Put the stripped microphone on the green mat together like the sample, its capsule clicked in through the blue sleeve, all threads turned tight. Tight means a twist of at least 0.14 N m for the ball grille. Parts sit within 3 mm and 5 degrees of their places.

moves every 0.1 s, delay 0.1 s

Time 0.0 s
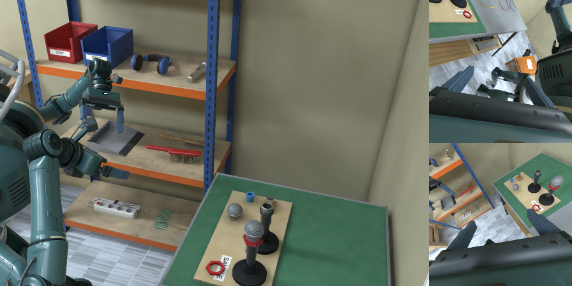C531 R441662486547562563577506437110e425674393 L419683563512562423419462456110e363700628

hold
B503502500
B511507500
B523513500
B534520500
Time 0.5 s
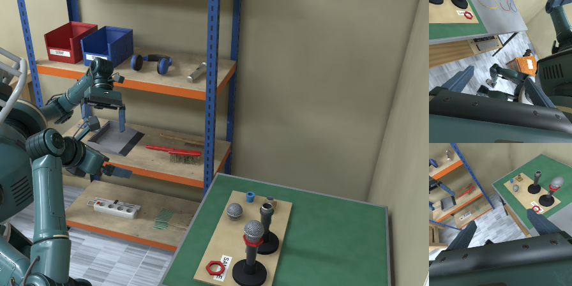C531 R445662489548561563577505437110e430674396 L423682566513562423418462456110e367700631

B542525500
B547529500
B552531500
B554532499
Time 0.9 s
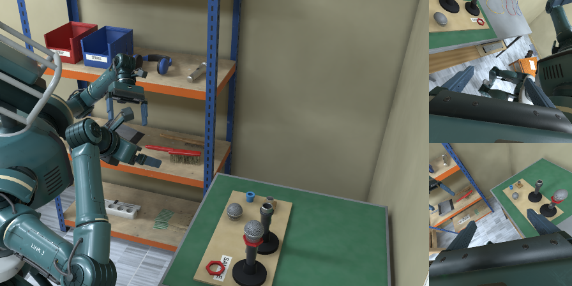C531 R462662501547562563577505437110e444674406 L440683578512562423419462456110e381700641

B552531499
B549529500
B543526500
B534521500
